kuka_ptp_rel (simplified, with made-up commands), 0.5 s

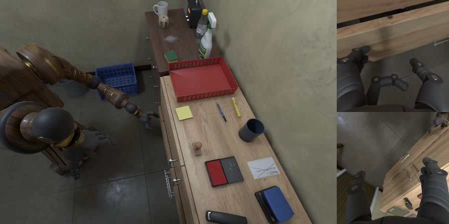R joints 115 -22 2 10 -115 -65, 652 30 709, 0 0 -100, 0 100 0, 126, tips 0 -75 145, 23 74 147, 0 74 147, -23 74 147. L joints -6 29 95 8 -53 122, 544 466 123, 59 25 -77, 38 -92 0, 97, tips 0 50 145, 23 -60 147, 0 -65 147, -23 22 97. Torso joints 453. Camera 940 25 1271, -27 44 -86, 83 55 2

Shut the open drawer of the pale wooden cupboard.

R: PTP_REL {A1 0.52, A2 0.01, A3 -0.92, A4 0.17, A5 0.45, A6 -0.08}
L: PTP_REL {A1 1.57, A2 0.41, A3 -2.03, A4 1.12, A5 0.53, A6 -1.09}
L: SET_index({index_x 0.0, index_y -6.8, index_z -2.7})
